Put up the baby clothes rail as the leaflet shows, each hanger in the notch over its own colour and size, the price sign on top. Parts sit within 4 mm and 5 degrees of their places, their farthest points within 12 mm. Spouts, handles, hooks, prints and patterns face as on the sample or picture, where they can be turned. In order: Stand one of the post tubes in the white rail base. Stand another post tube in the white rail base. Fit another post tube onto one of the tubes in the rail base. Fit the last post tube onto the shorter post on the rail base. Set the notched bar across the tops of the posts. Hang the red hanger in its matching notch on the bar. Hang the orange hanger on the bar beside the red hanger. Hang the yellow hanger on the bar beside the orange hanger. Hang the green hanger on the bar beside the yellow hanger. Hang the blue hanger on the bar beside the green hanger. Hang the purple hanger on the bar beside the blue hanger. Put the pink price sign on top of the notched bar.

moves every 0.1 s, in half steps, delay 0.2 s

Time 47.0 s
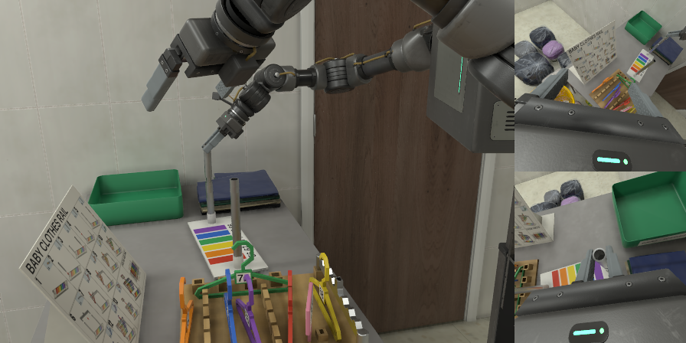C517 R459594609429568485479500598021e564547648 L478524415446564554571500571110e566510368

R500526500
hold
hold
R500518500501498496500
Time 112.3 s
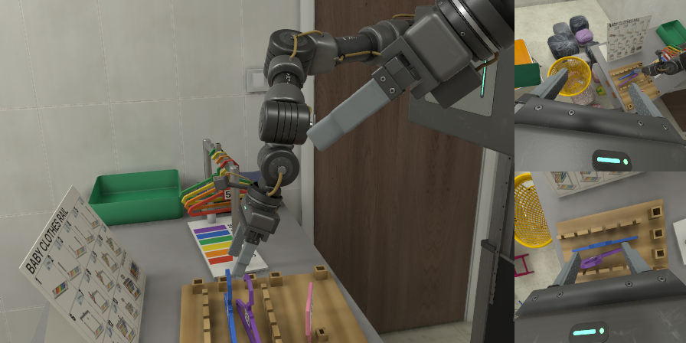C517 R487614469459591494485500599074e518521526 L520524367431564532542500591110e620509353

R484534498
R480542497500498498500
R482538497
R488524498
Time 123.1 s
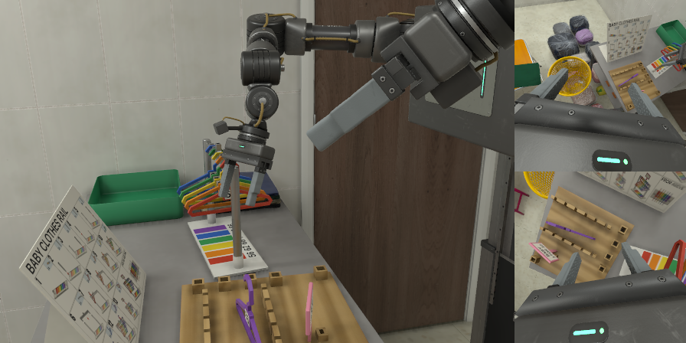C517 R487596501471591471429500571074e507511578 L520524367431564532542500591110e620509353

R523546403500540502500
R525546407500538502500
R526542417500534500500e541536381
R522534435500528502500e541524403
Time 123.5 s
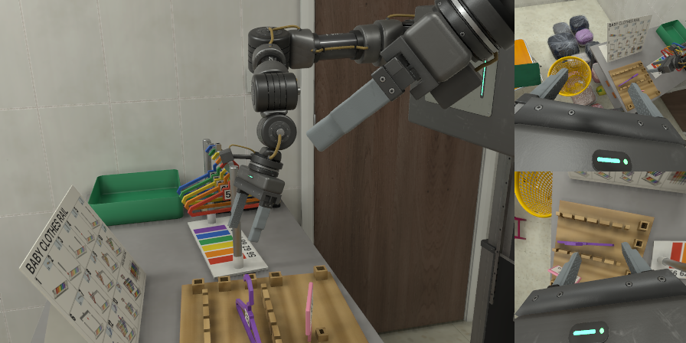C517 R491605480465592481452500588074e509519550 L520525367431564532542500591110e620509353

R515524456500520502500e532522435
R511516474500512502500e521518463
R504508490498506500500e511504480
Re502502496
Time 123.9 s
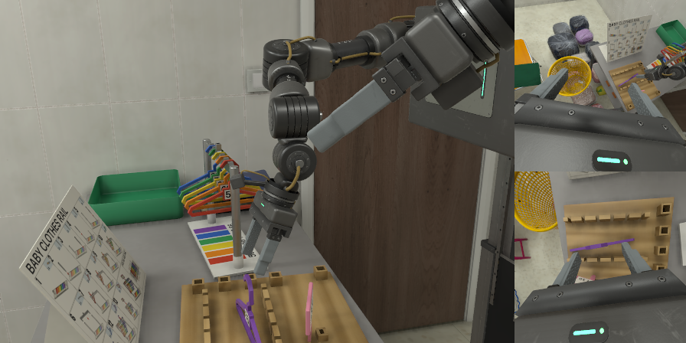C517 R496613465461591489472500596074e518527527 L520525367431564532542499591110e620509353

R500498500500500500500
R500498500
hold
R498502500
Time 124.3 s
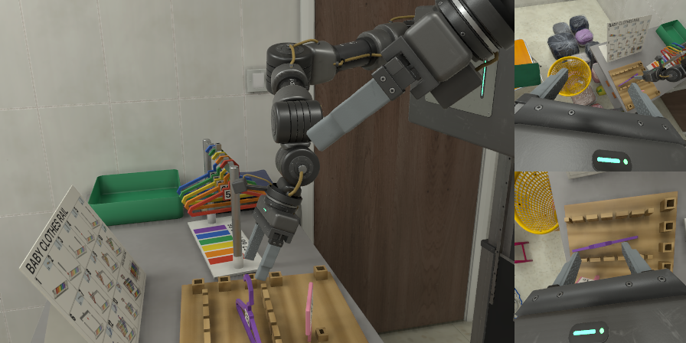C517 R497614464461591489474500596074e518527527 L520524367431564532542500591110e620509353

R496508500
R492518500
R486534498
R482544495
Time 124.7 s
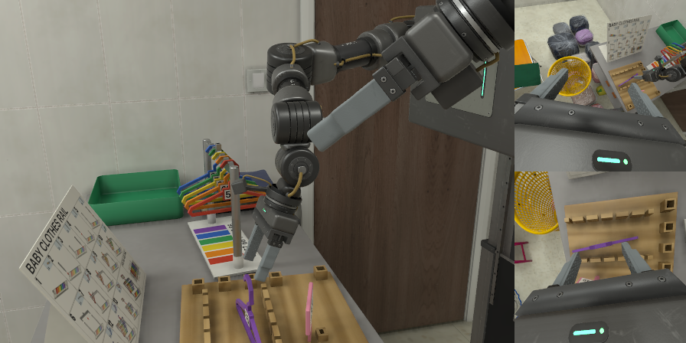C517 R496615463461591489474500596074e518527526 L520525367431564532542500591110e620509353

R482540495
R488526498
R494512500
R500504500
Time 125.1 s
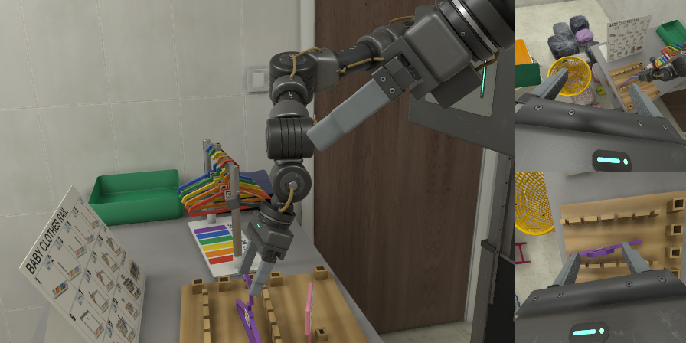C517 R493622463461592489474500596074e520533525 L520525367431564532542500591110e620509353

R500500500
R500500500500500500473
hold
hold
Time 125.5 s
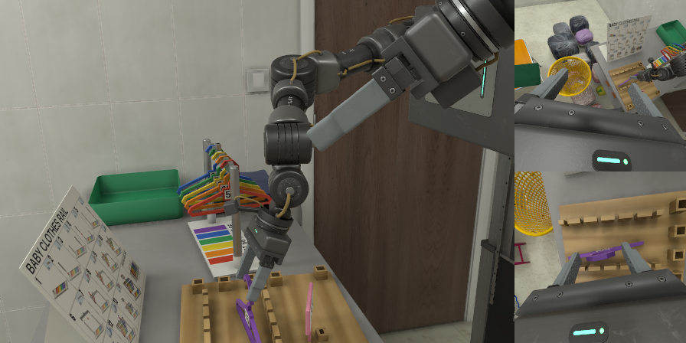C517 R492624462461591489473500596074e521534525 L520524367431564532542500591110e620509353

hold
hold
hold
hold
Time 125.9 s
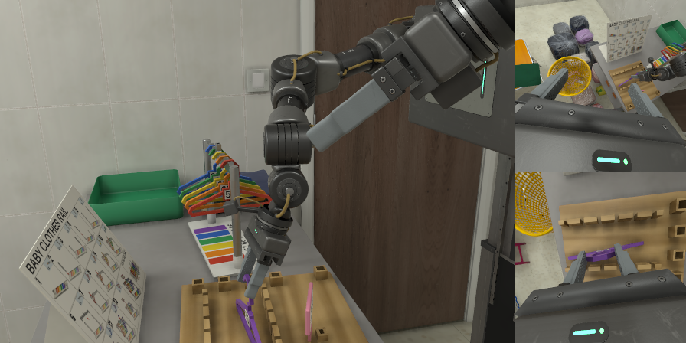C517 R492624462461591489473500596050e521534525 L520525367431564532542500591110e620509353

hold
R500488500
R500474500
R500452502500496500500
R502430504500490500500
R504408508500480498500
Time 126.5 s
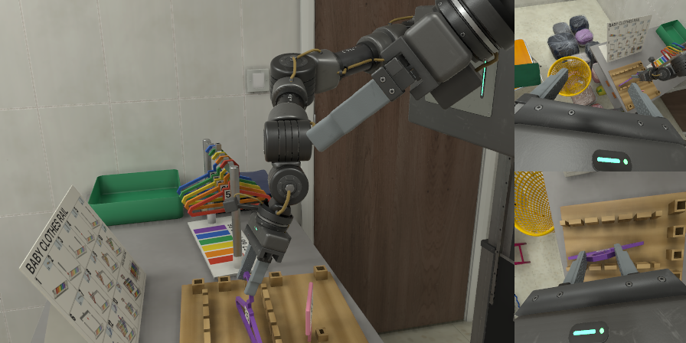C517 R492622462461591489473500596049e520532525 L520525367431564532542500591110e620509353

R506396516502470496500
R507392530502466496500
R509394540500464498500e472416571
R510400554500462500500
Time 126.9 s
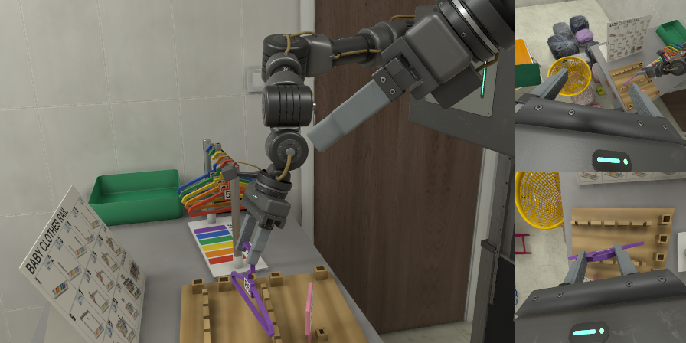C517 R493605464464592485461500592049e515520531 L520525367431564533542499591110e620509353

R514406562500462500500
R516412572500464500500
R516418580500466500500
R516426586500468500500
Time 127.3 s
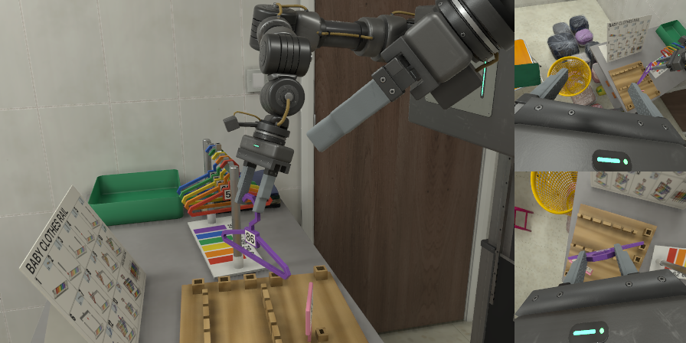C517 R495584474469592476438500579049e510504548 L520525367431564533542499591110e620509353

R515432590500468500500
R517436595498470500500
R519442599498472500500
R517446603498472500500
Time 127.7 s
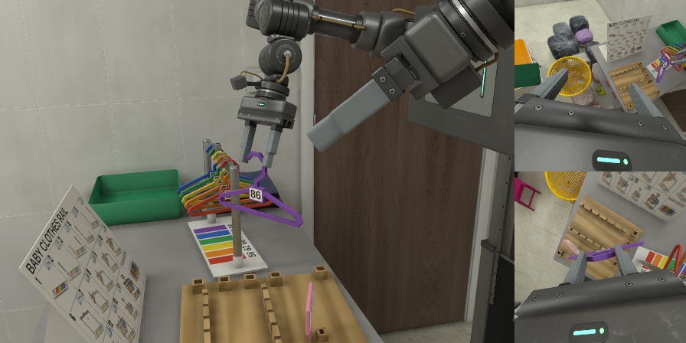C517 R499568491475592469421499562049e509494572 L520525367431564533542499591110e620509353

R517450605498474500500
R517456607498476500500e543488621
R515462606500480500500e549490617
R513470610500484500500e555500614
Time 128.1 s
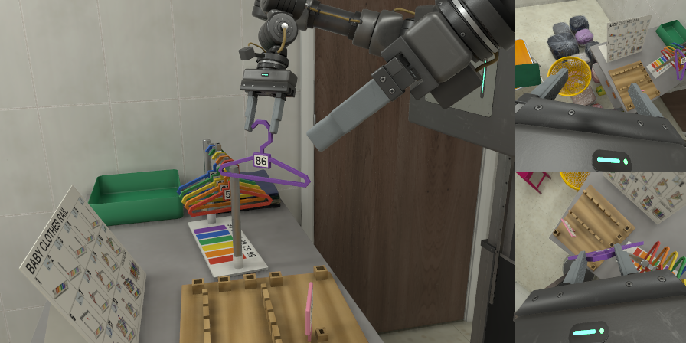C517 R502556512481591463411500545049e514490598 L520524367431564533542499591110e620509353

R513478612502486500500
R511488616502488498500
R511502616502490498500
R509516614504492498500
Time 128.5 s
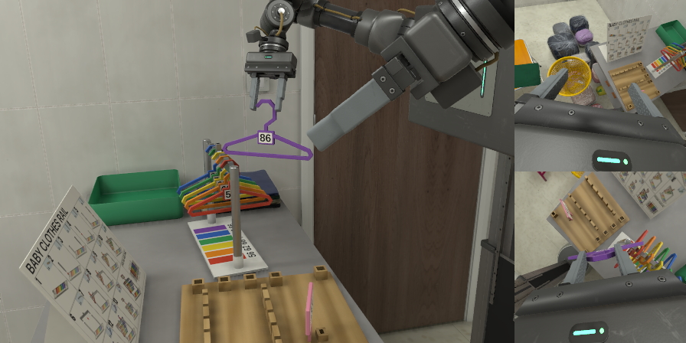C517 R505549534485591461406499534049e525490622 L520524367431564533542500591110e620509353

R511526614506492498500e570522578
R511532610506490498500e570524570
R511536608504486498500e568536564
R505544606504482498500e560544556
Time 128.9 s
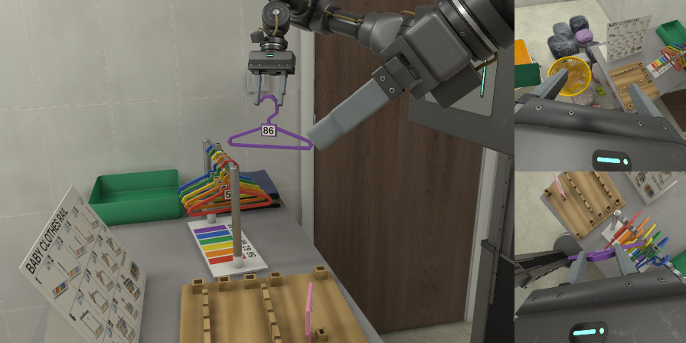C517 R507552558488592462404499527049e539496640 L520524367431564532542500591110e620509353

R497548604504480498500
R485554602504478500500
R471556593502474500500
R450554579502472500500
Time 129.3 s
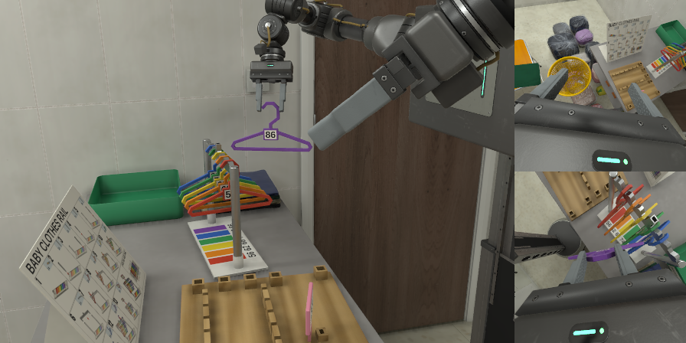C517 R508560580494593463401500516049e552504652 L520524367431564532542500591110e620509353

R432554566500470500500e467490477
R415550546500468500500e441470458
R405544529498466502500e420468438
R412532509498468502500e414476428
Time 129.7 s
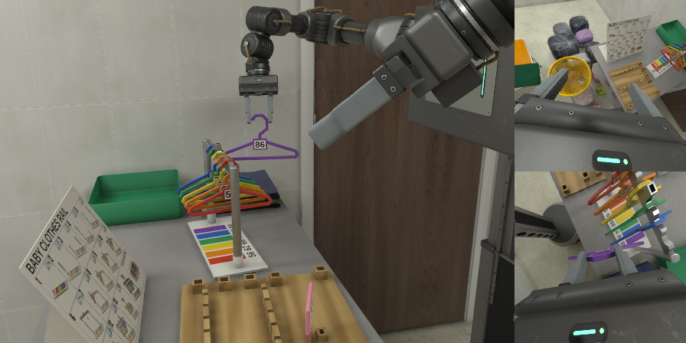C517 R499572598502593463400500496049e552507652 L520524368431564532542500591110e620509353

R426524496496472502500
R448514491498480500500
R468508491498488500500
R486502494
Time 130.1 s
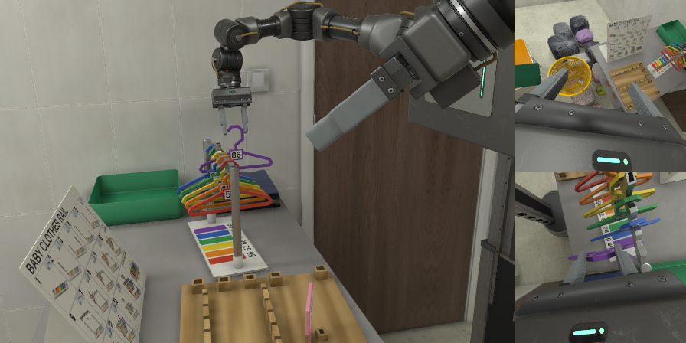C517 R482580601510592461404500474049e535502639 L519525367431564532542500591110e620509353

R496498498500498502500
R500498500
hold
hold
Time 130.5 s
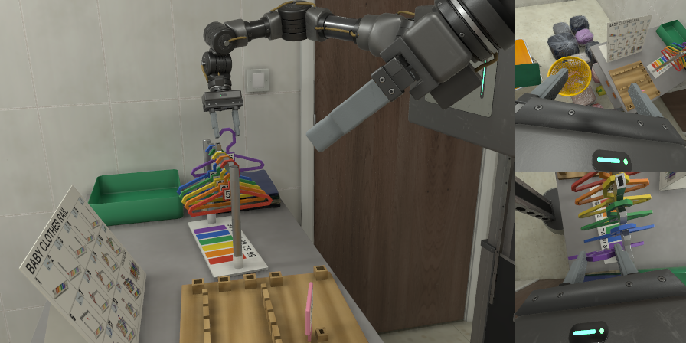C517 R478581600512591461405499468049e530502633 L520524367431564532542500591110e620509353

R492500496
R482500493
R472502491502502498500e475488465
R464504489e469490457
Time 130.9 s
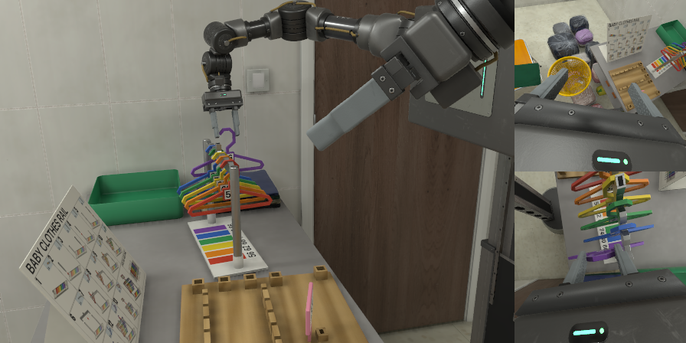C517 R477581600512591461405499468049e529502631 L520524367431564532542500591110e620509353

R464510487e469500457
R468520489
R476526493
R480524495
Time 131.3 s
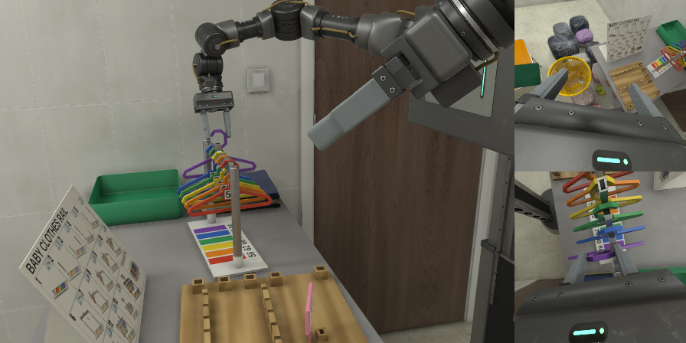C517 R470582598513592462405500469049e524501624 L520524367431564532542500591110e620509353

R486522496
R492522498
R498516498
R500512500
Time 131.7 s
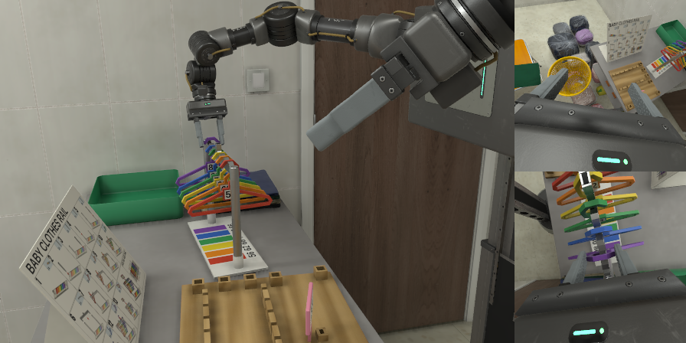C517 R466587596513592462405500469049e520504619 L520524367431564532542500591110e620509353

R500506500
hold
hold
R500500500500500500525
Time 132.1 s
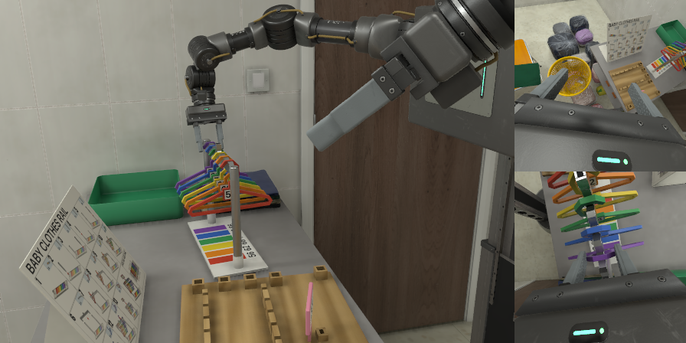C517 R466590596513592462405500469049e519506618 L520524367431564532542500591110e620509353

hold
hold
hold
hold
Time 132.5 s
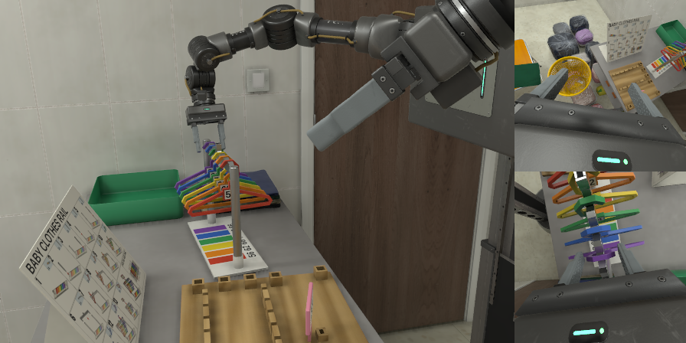C517 R466590596513592462405500469074e519506618 L520525367431564532542500591110e620509353

hold
hold
hold
hold
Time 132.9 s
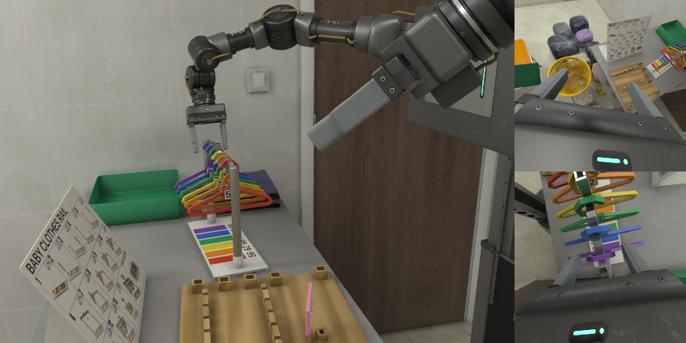C517 R466590596513592462405500469074e519506618 L520524367431564532542500591110e620509353

hold
hold
hold
hold
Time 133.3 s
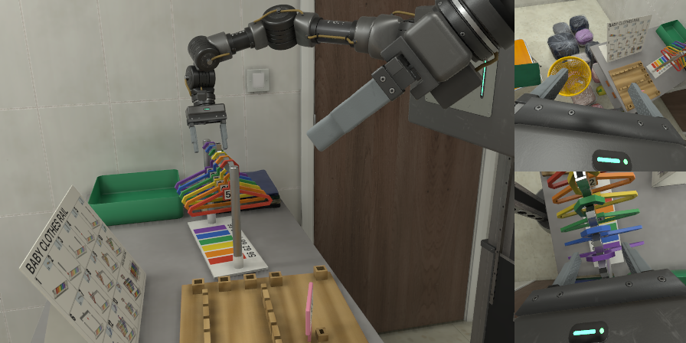C517 R466590596513592462405500469074e519506618 L520524367431564532542500591110e620509353

hold
R500490506
R498478510
R496462516
R495452520500500500460
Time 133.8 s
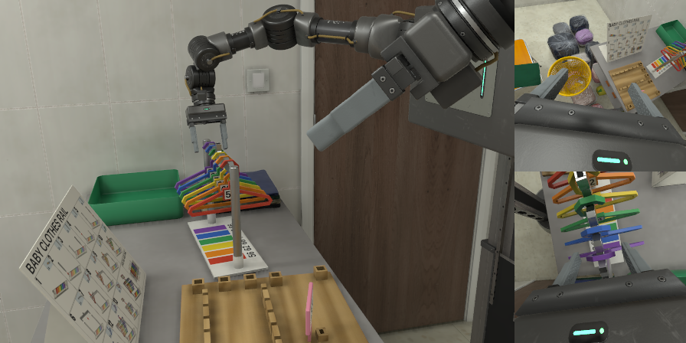C517 R466590597513592462405500469074e519506618 L520524367431564532542500591110e620509353

R498454512498502500500
R502464498498504500500
R515474474496508498500
R527476449496510498500
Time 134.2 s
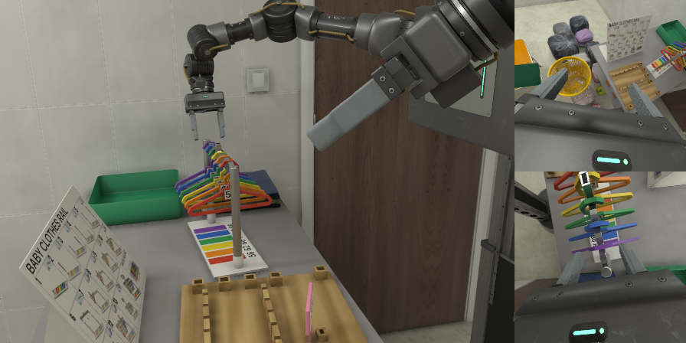C517 R465581600512591461405500470059e519500617 L520524367431564532542500591110e620509353

R540476425494514498500
R545474409492516498500e540500557
R549476401490516498500e535508549
R551480397490514498500e525510535
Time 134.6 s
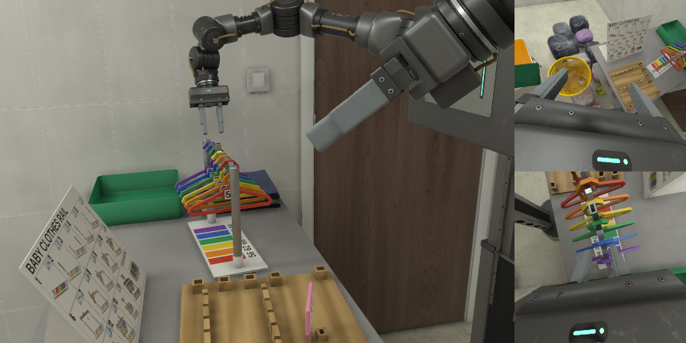C517 R470576590510590458403500477034e525498625 L520525367431564532542500591110e620509353

R551486395490514500500
R551490395490514500500
R551496395492512498500
R551504393492508498500
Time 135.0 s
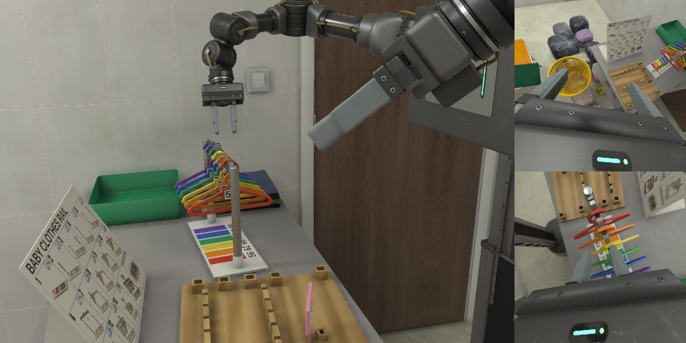C517 R481571566505587451401499489034e531501634 L520525367431564532542500591110e620509353

R551516393492506498500
R547524395492504500500e475512473
R545536399494504500500
R543544401494502500500
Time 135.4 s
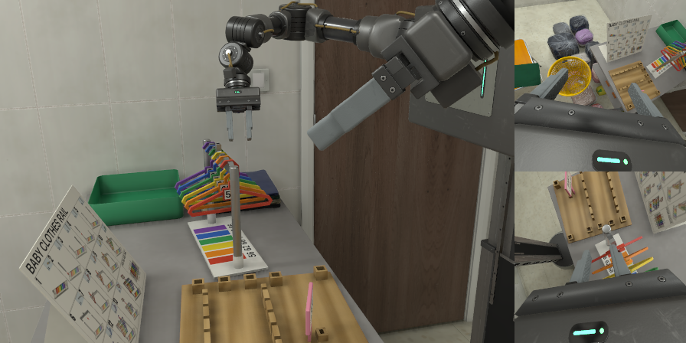C517 R490572547503585447400500494034e528503632 L520524367431564532542500591110e620509353

R541552403494502498500
R539556405492502500500
R537558407492504500500
R539560409492504500500
